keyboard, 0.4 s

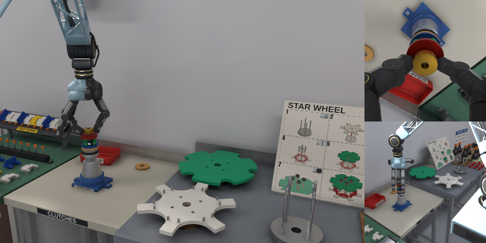R -325 378 1147, 0 100 0, -96 0 -28, 30, tips 0 -28 176, 30 95 176, 0 25 178, -30 94 177. Base. Camera 595, 0 29 96, 100 -1 0

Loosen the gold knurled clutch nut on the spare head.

> w1 q1 z7 thumb 0 -11 1 middle 0 12 2
